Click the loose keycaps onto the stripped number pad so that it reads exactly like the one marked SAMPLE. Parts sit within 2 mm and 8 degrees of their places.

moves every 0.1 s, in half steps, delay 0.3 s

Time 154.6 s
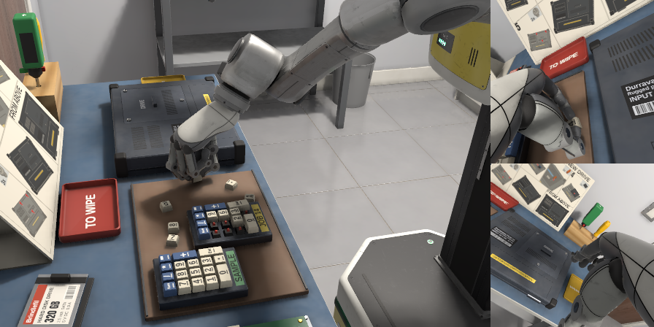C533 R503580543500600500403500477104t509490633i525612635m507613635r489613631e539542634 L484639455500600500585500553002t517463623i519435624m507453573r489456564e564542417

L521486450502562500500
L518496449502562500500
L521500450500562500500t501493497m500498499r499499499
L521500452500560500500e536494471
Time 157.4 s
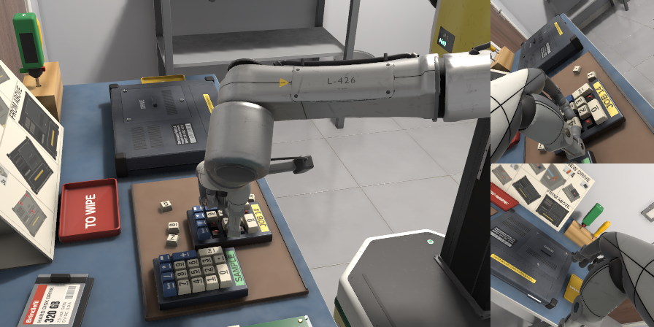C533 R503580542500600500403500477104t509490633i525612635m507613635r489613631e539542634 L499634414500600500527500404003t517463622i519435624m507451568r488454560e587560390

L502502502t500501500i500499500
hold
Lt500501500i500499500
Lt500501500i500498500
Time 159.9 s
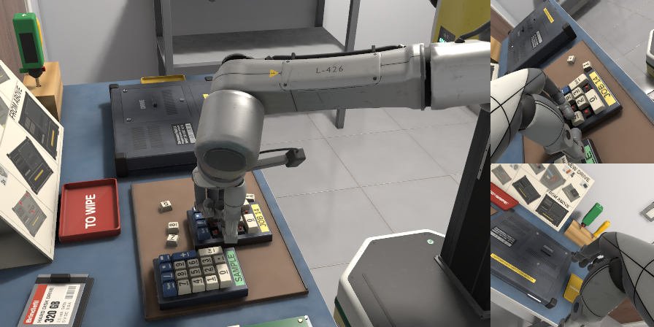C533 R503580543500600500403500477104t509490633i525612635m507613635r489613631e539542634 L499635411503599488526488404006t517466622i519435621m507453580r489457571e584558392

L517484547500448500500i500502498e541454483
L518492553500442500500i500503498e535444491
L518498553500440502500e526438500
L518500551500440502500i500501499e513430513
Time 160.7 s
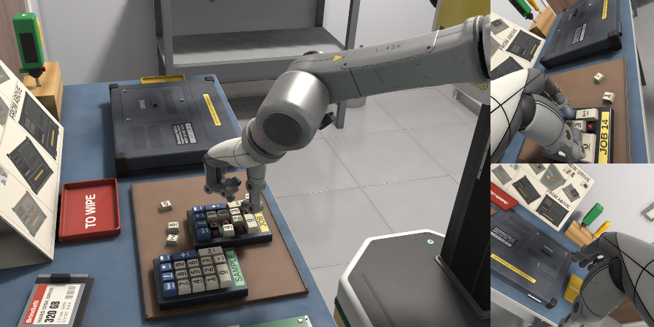C533 R503580542500600500403500477104t509490633i525612635m507613635r489613631e539542634 L503631425501600499577499436008t517466622i518432624m507453580r489457571e598542387

L517502545500448502500
L515500543500446502500
L511502537500454502500
L506502526500472502500
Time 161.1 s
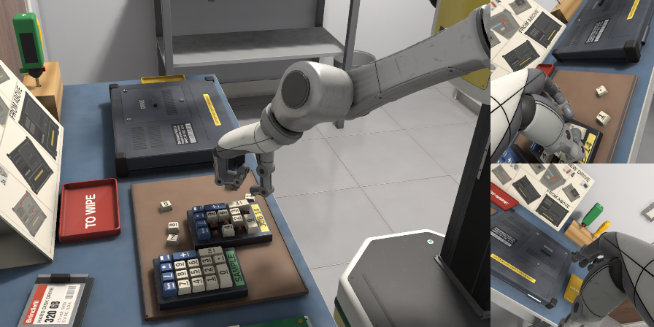C533 R503580542500600500403500477104t509490633i525612635m507613635r489613631e539542634 L506631433501600499592499461008t517466622i518432624m507453580r489457571e599538388

L503500512500488502500
hold
hold
L502502500
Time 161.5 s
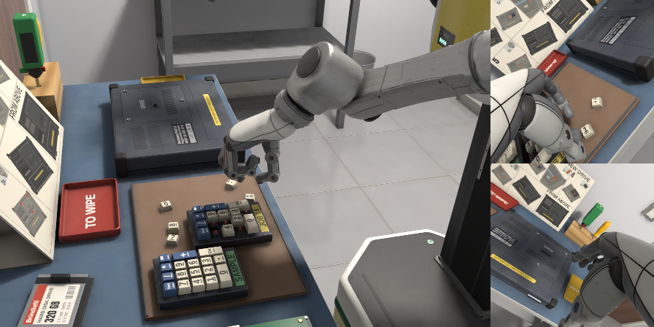C533 R503580542500600500403500477104t509490633i525612635m507613635r489613631e539542634 L508631441500600500600500492008t517466622i518432624m507453580r489457571e597546386

L502518500
L502534500500502500500
L502538500
L502532500
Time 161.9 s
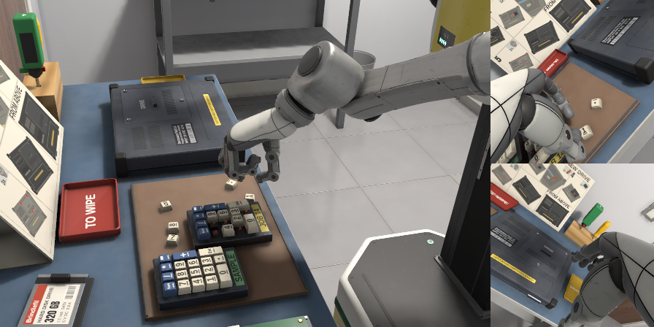C533 R503580542500600500403500477104t509490633i525612635m507613635r489613631e539542634 L508631441500600500600500494008t517466622i518432624m507453580r489457571e597546386

L504520500
L502510502t500498500i500502500
L502506502t501495500i501505500
Lt501495500
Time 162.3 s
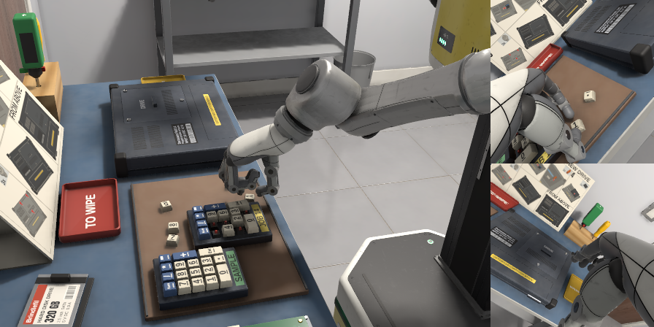C533 R503580542500600500403500477104t509490633i525612635m507613635r489613631e539542634 L508639441500600500600500493008t517466622i518432624m507453580r489457571e596552386

Lt501495500i501505500
Lt500498499i500502499
Lt500495498i500505498m500500498r500499498
Lt501493497i501506496m500500496r500500497
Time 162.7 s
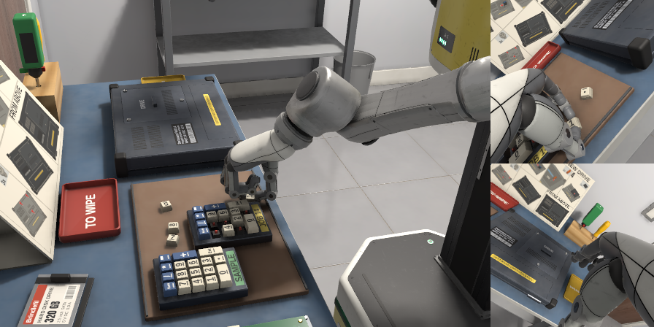C533 R503580542500600500403500477104t509490633i525612635m507613635r489613631e539542634 L508641441500600500600500493003t517463623i519435624m507453580r489457571e595553385

Lt501493497i501506497r500500497
Lt501492497i501506497m500500497r500500497
Lt501492498m500500497r500500497
L502490500t501492498m500500497r500500497e496490504
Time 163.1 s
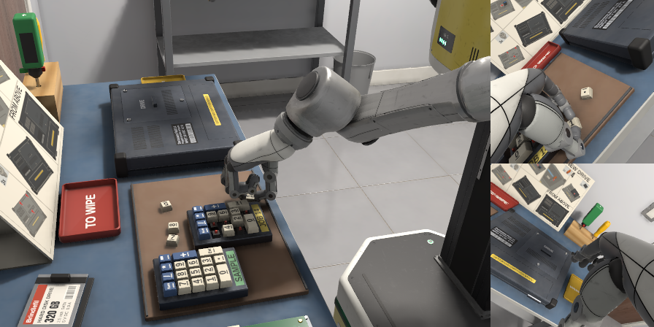C533 R503580542500600500403500477104t509490633i525612635m507613635r489613631e539542634 L508641441500600500600500493003t517463623i519436624m507453578r489456570e595553385

L502480500t501492498m500500497r500500497e500480504
L499466490500496500500t501493497m500500497r500499497
L498454476500490500500
L495460452500482500500t501493497m500500497r500499497
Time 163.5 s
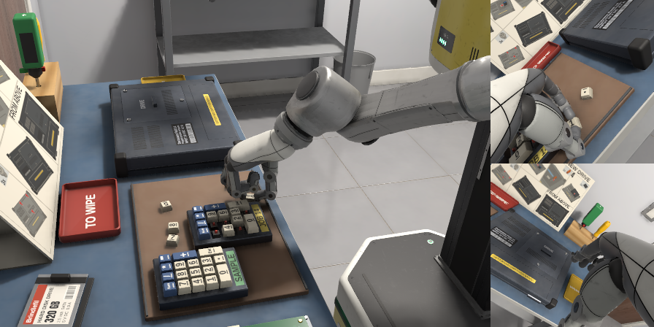C533 R503580542500600500403500477104t509490633i525612635m507613635r489613631e539542634 L508640441500600500600500493002t517463623i519435623m507453574r489456566e595552386

L489472433500474500500
L486486421500468500500
L488496421500468500500t500493498m500499498r500498499e508496497
L491506432500472500500
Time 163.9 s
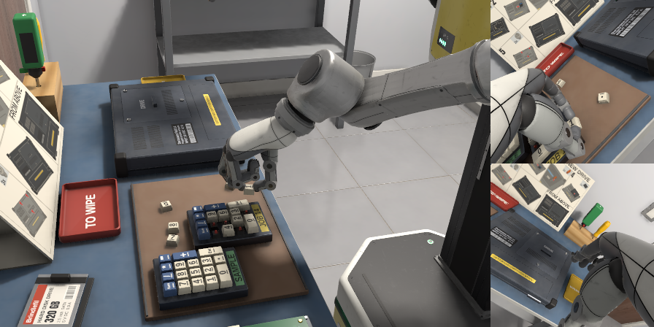C533 R503580542500600500403500477104t509490633i525612635m507613635r489613631e539542634 L508633435500600500600500500002t517463622i519435623m507453570r489455563e599547385

L493510450498480500500
L498508472498490500500
hold
hold
